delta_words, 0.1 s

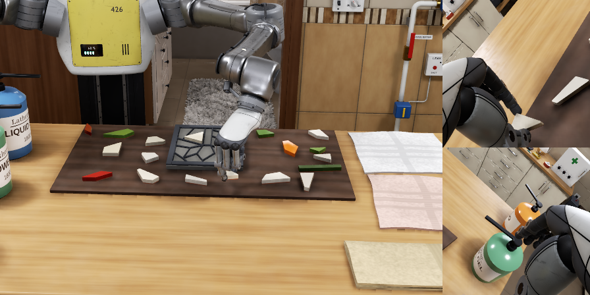R -524 412 1431, 0 100 0, 14 0 -99, 104, tips 9 -10 133, 25 112 135, 7 113 135, -11 113 131. L 26 679 1292, 0 100 0, 53 0 85, 11, tips 15 -31 134, 17 -69 135, 7 -48 73, -11 -43 65. Base. Camera 733, 1 43 90, 100 -1 0

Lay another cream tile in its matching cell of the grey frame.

R away 1 tipaway 0 L left 25 up 29 away 24 cw 3 close 11t501489497i501510497m500500498r500499498 B500500500
